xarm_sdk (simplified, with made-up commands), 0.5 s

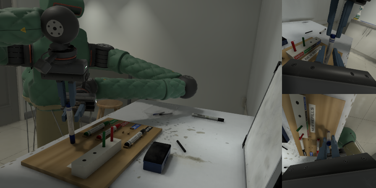R 741 -73 158, -23 11 -97, -47 -88 1, 14. L 723 -64 104, 87 -43 -24, -44 -90 0, 25. Base. Camera 1359 -172 320, -86 46 -22, 46 89 5
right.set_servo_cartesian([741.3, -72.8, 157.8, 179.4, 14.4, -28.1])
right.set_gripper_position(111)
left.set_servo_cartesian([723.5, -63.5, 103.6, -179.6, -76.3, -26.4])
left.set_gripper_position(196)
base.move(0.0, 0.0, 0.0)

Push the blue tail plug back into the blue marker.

right.set_servo_cartesian([741.0, -72.0, 157.5, 179.3, 14.4, -28.1])
right.set_gripper_position(36)
left.set_servo_cartesian([723.0, -63.1, 103.1, -179.6, -76.3, -26.3])
left.set_gripper_position(3)
